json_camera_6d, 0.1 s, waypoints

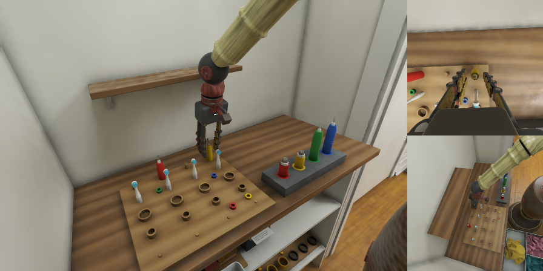R 20 41 691, -2 79 62, 87 -29 40, 43. Base. Camera 432, -7 -88 -47
{"arm": {"position": [0.020, 0.041, 0.691], "rotation": [-0.499, -0.544, 0.675, 0.866, -0.292, 0.405], "gripper": 0.043}, "base": [0.000, 0.000, 0.000]}

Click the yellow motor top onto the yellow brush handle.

{"arm": {"position": [0.020, 0.054, 0.702], "rotation": [-0.495, -0.546, 0.676, 0.869, -0.289, 0.402], "gripper": 0.043}, "base": [0.000, 0.000, 0.000]}
